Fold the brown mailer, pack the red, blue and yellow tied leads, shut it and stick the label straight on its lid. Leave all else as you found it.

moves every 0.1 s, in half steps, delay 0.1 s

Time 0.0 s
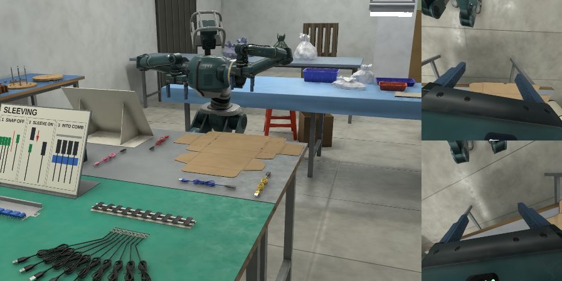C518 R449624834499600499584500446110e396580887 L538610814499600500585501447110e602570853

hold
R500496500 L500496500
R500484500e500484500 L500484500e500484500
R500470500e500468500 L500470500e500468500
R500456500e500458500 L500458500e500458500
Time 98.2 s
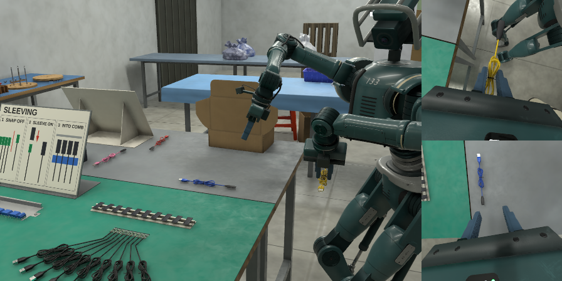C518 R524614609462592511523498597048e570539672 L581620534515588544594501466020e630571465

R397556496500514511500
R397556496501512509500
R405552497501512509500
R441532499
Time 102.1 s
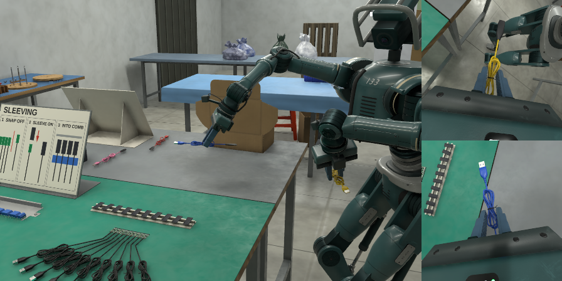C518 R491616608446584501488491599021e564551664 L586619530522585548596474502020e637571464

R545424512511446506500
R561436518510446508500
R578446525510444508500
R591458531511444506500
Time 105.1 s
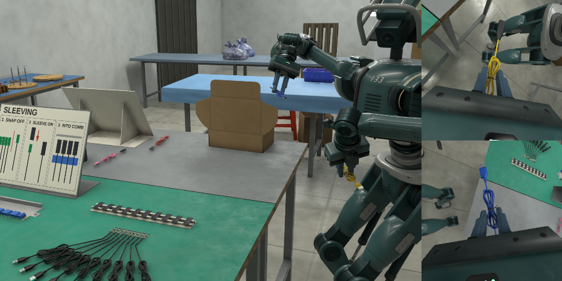C518 R559578633471582451408462492021e604547728 L596619536519585549596474508020e650571473

B485477521
B484475523
B483474524
B481472525
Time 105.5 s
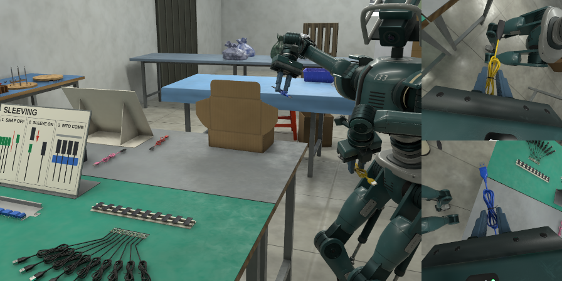C518 R563578637474582449408462486021e601547735 L607619544516585550595474514020e664571483

B480470526
B480468528
B479467530
L500500500 B478466531
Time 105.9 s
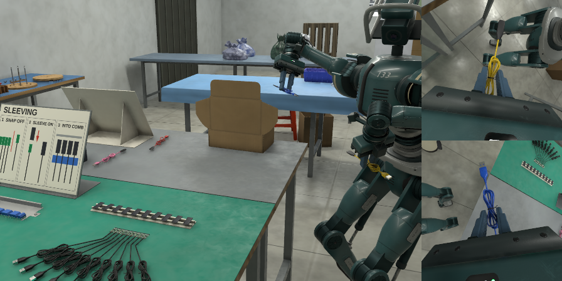C518 R568578645479582446410462477021e597547746 L621619556511585552594474523020e685571502

B477465532
B476464533
B476462533
B475461534
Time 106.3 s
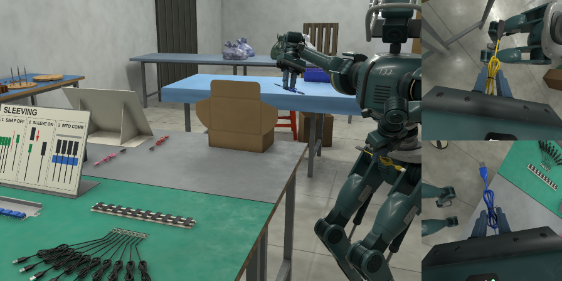C518 R572578651484582445413462470021e593547754 L632619567507585552591474531020e699571517

B475460535
B474460536
B474460536
B474459537
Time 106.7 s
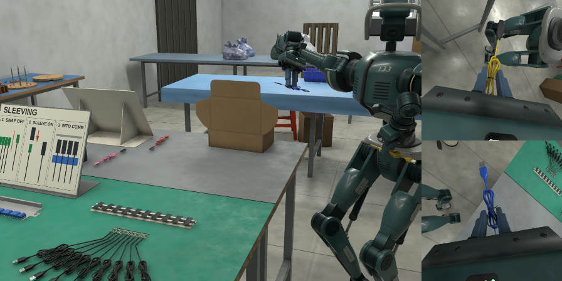C518 R576578660490582443416462460021e586547764 L645619583501585553587474541020e717571541

B474459537
B474459537
B474459537
B474459536
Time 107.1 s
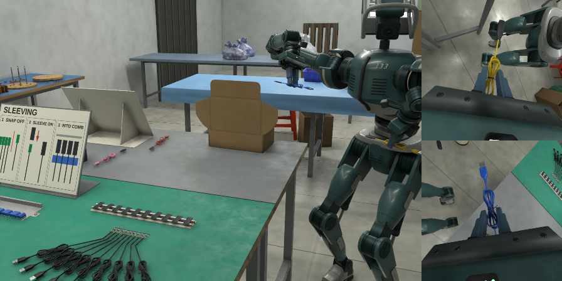C518 R580578670496582443421462451021e578547774 L657619601495585552582474551020e733571567

B473459536
B473459536
B474460536
B475460536
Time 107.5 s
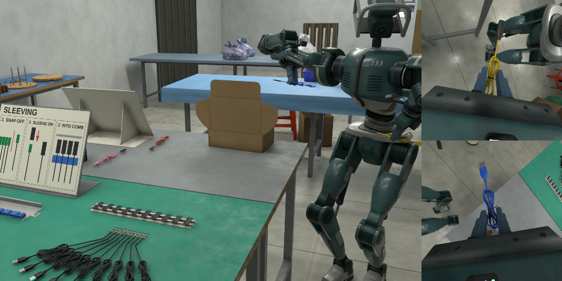C518 R582578680503582443427462443021e569547784 L667619620489585552576474559020e746571595

B476461535
B476462534
B476464532
B477464532
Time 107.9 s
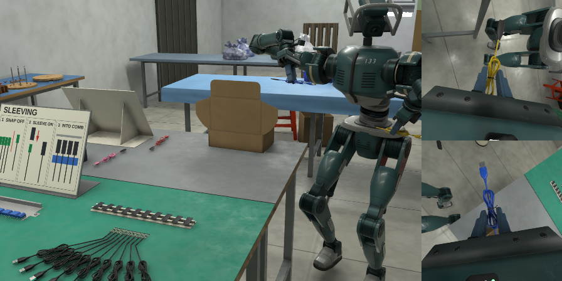C518 R583578690509582443434462435021e559547791 L673619639484585550569474567020e755571622

B478465531
B478467530
B479469528
B480470527
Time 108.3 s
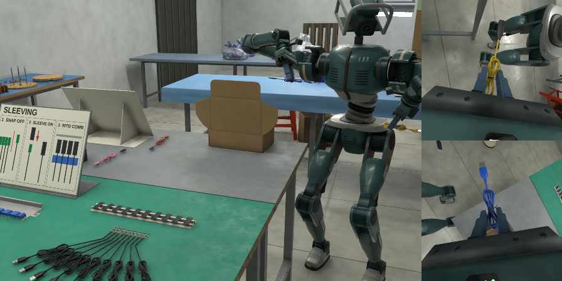C518 R583578699514582444440462429021e549547797 L678619657479585548563474573020e761571648

B482471526
B482472525
B483475523
B484477521
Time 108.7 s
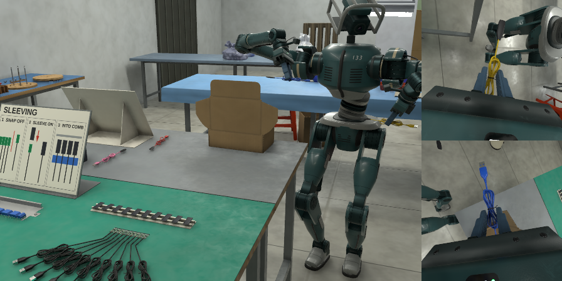C518 R583578707519582446446462425021e539547803 L680619673475585546556474578021e764571674

B486479519
B487480518
B489482516
B490484514
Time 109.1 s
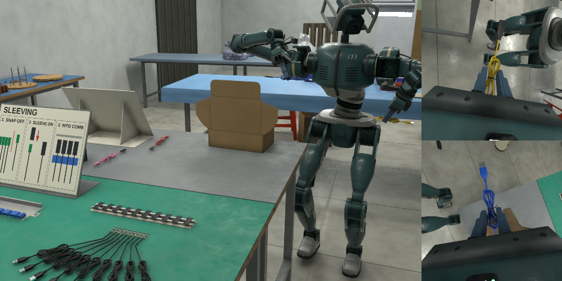C518 R582578712522582447450462422021e533547805 L681619683473585545552474581021e765571689

B491487512
B492489510
B494491508
R500500500 B495493506
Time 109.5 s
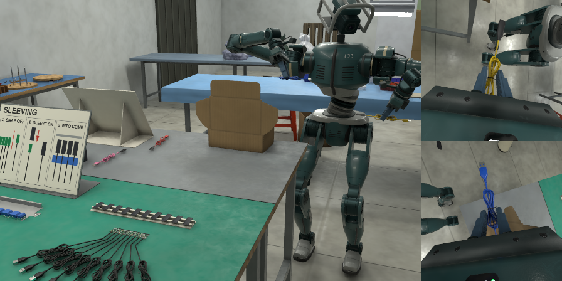C518 R581578714523582447453462420021e530547806 L682619689471585544550474583021e765571696

B497495504
B498498502
B499499501
B499497501
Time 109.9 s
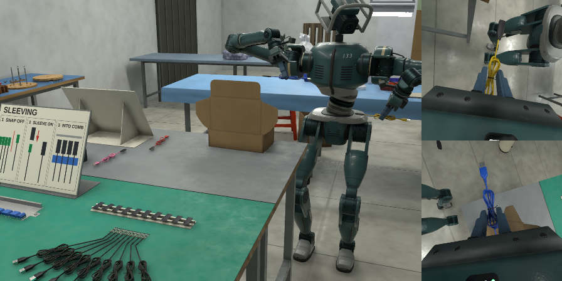C518 R581578715524582448454462420021e529547807 L682619691471585544549474583021e765571700

B499493501
B498490501
B497486502
B496483502
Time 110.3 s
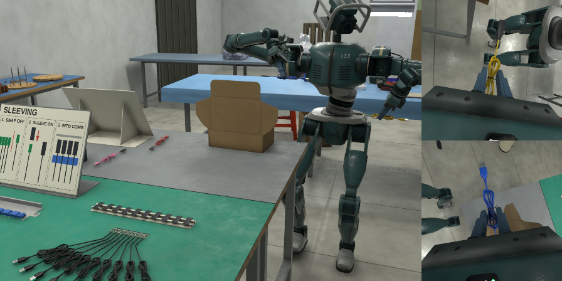C518 R578578718524582448454462420021e525547809 L679619694471585544548474583021e762571703

B495480503
B495477503
B494475503
B494472503
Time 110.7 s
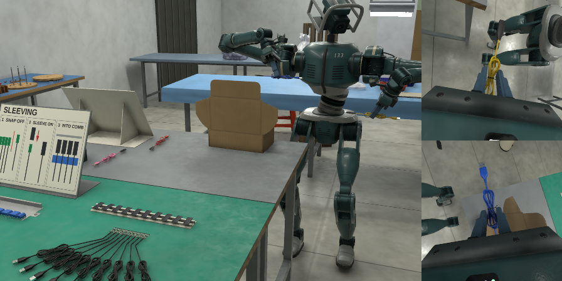C518 R572578722524582448455462419021e520547813 L673619699470585544548474584021e757571709

B493470504
B493468505
B492466505
B492464505
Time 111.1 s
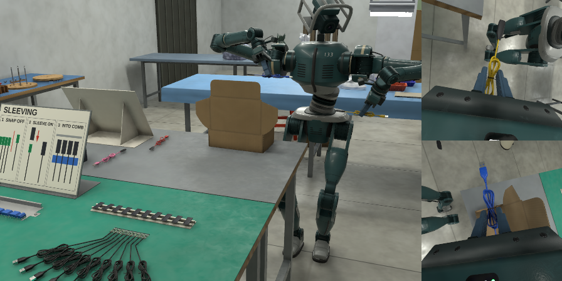C518 R562578730525582448456462419021e509547820 L664619708470585543547474584021e748571718

B492463505
B492462505
B491462505
B491462505
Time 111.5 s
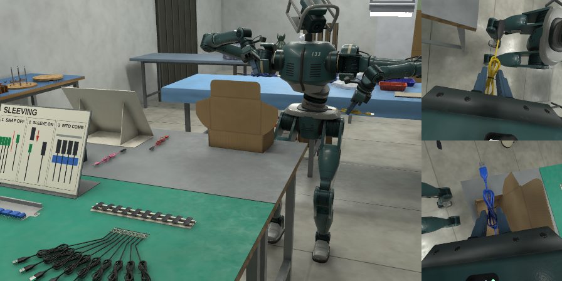C518 R550578740526582449457462418021e496547828 L652619719469585543545474585021e736571730

B491461505
B491461505
B491462505
B492463505
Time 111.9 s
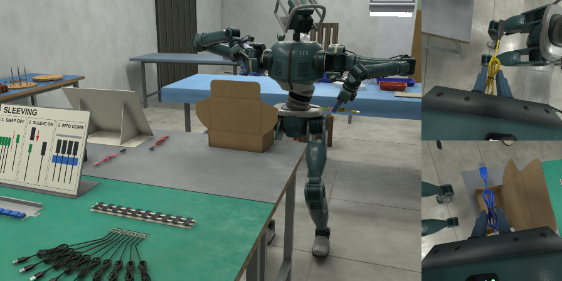C518 R538578749527582449458462417021e482547837 L640619730469585542544474586021e724571743

B492464505
B492466504
B493468504
B493469504
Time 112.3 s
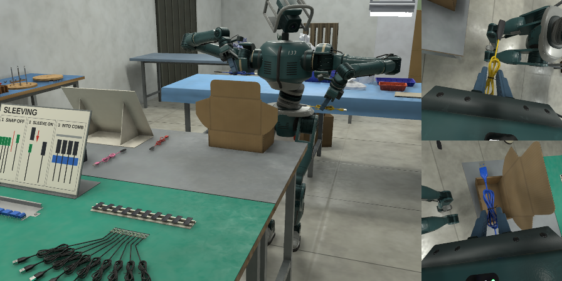C518 R526578758527582449459462417021e469547844 L628619740468585542543474586021e712571754

B494471504
B494474504
B495477503
B495480503
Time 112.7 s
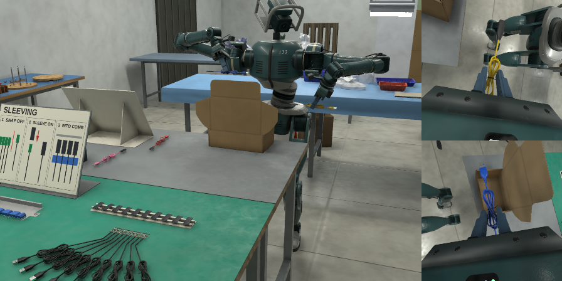C518 R517578764528582450460462416021e458547850 L619619748468585541542474587021e702571763

B496482502
B497486502
B497489501
B498492501
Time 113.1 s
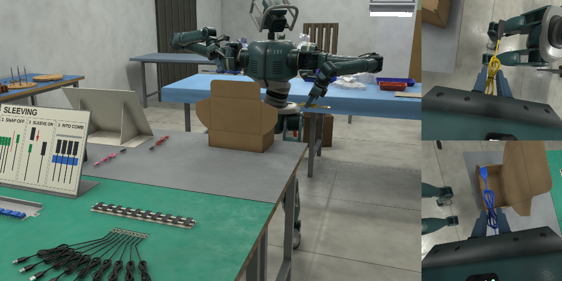C518 R511578768528582450461462416021e451547855 L613619753467585541541474587021e696571769

hold
hold
hold
hold
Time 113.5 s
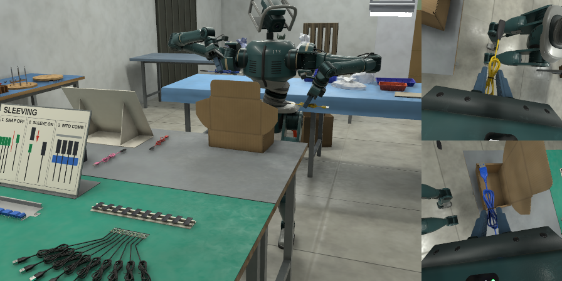C518 R510578769528582450461462416021e450547855 L613619753467585541541474587021e695571770

hold
hold
hold
R513530471
R528562442
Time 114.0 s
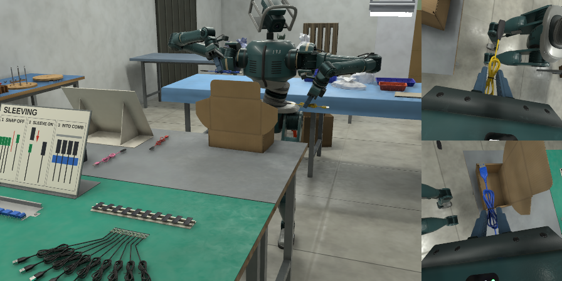C518 R510579768528582450461462416021e450547853 L613619753467585541541474587021e695571770

R534574430
R534572431
R531572433e518498421
R531572433e523502419
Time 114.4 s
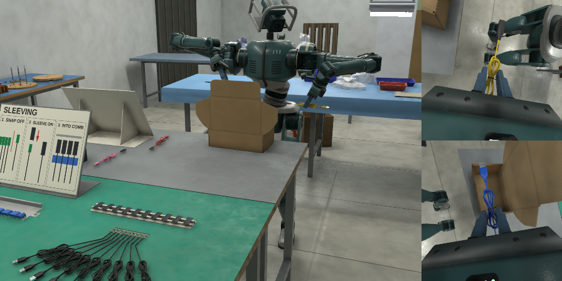C518 R517593755528582451461463416021e452546840 L613619753467585541541474587021e695571770

R532572431e529510417
R534572431
R534572431
R531572433
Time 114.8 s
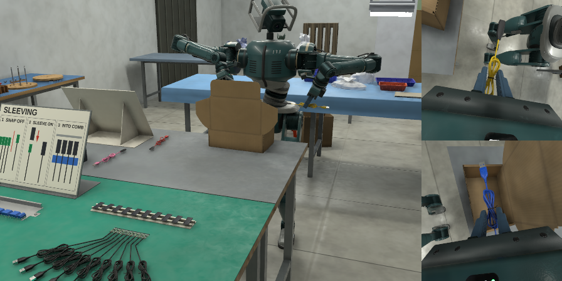C518 R525611739529582451462463416021e460549817 L613619753467585541541474587021e695571770

R531572433
R530568436
R519542460
hold
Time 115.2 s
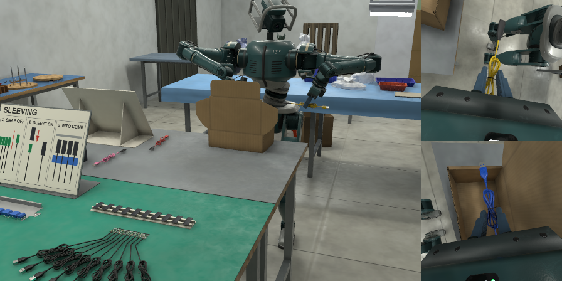C518 R532626725529582451462463415021e467557804 L613619753467585541541474587021e695571770

R501498498
hold
hold
hold
hold
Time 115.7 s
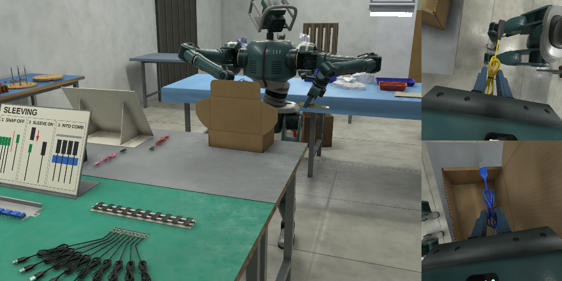C518 R532626725529582450461462416021e467557804 L613619753467585541541474587021e695571770

R491530484e505510491
R483558470
R483572470
R487570476
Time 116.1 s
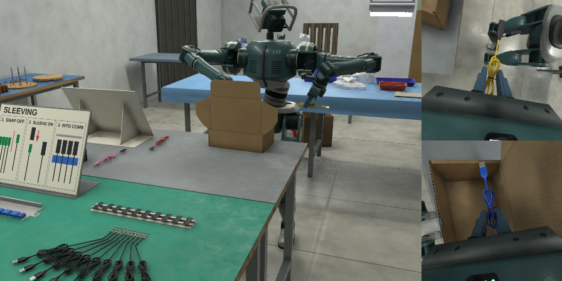C518 R529636720529582451462463416021e469562801 L613619753467585541541474587021e695571770

R490568481
R491566484
R493560489
R497548497
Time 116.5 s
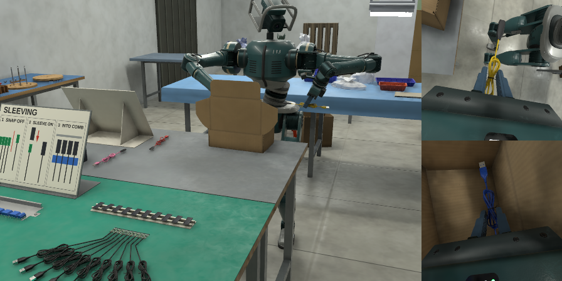C518 R528649717529582450462462416021e471570799 L613619753467585541541474587021e695571770

R500528500
hold
hold
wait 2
R500500500500500500513
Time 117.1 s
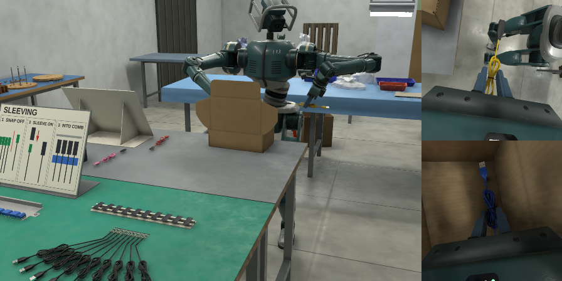C518 R528654717529582450462462416021e472574798 L613619753467585541541474587021e695571770

hold
hold
hold
R499494502
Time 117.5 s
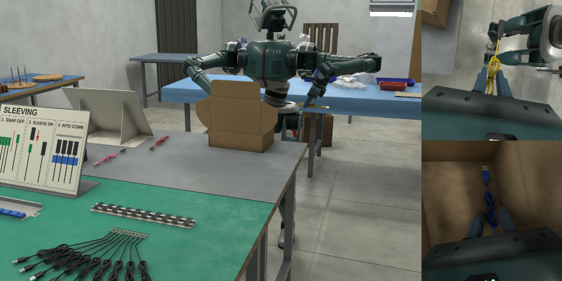C518 R528654717529582450462462416034e472574798 L613619753467585541541474587021e695571770

R494470515e485474512
R490442528e473452526
R491426537
R492422540 L492500499
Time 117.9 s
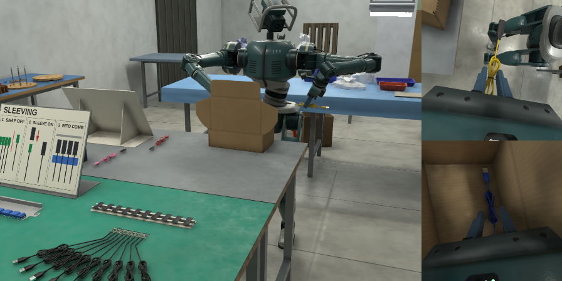C518 R526646721529582450462462416034e468566802 L613619753467585541541474587021e695571770

R485426548 L452504491
R475436557 L408510483
R457452565 L386512479
R443466573e451480586 L385512477e413498417
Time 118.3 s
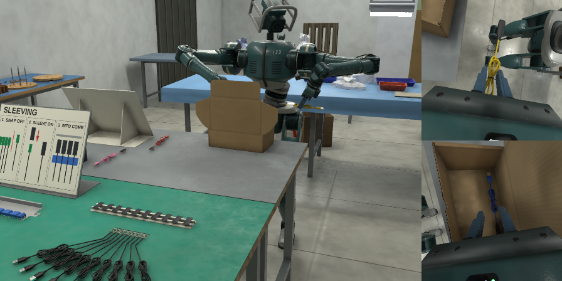C518 R523632730529582450461462416034e461559811 L602620751467585542541473587021e688571761

R434474580e453486598 L387512477e407496428
R429478583 L384512479
R428482584 L384512479498498499500
R427482582 L387512477
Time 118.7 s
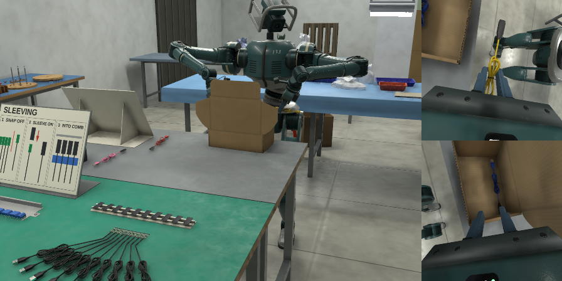C518 R509625747529582450461462416034e451557832 L577623747468585542541473587021e667572744

R427480582 L385512477
R427480584 L385512477
R428482584 L387512477497498501500
R433482578 L393512478e393500490
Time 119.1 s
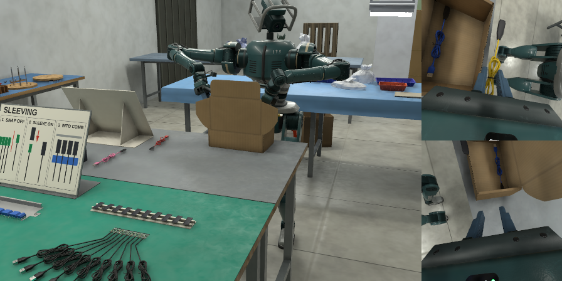C518 R493621765529582450461462416034e447563860 L552625742468585542541473587021e643574736

R459490549 L433506486
hold
hold
L503500497
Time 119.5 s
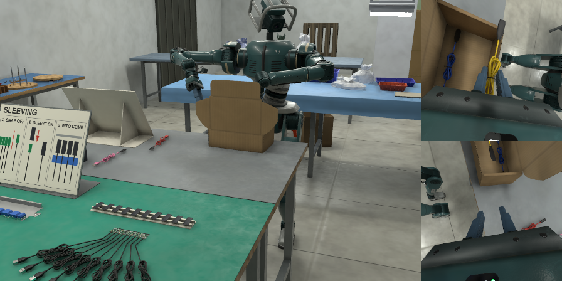C518 R484618775529582450461462416034e449569875 L538627740467585541540474588021e629574735

hold
hold
hold
hold
hold
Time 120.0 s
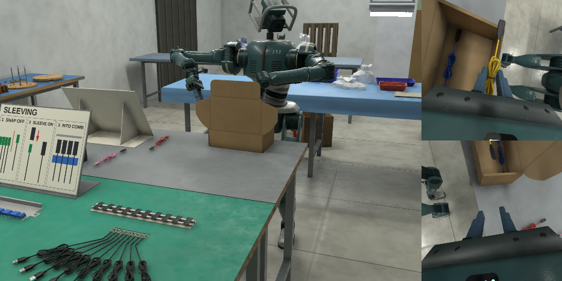C518 R484618775529582450461462416034e449569875 L538627739467585541540474588021e629574735

L494540487
L490580475
L491596478
L494590487
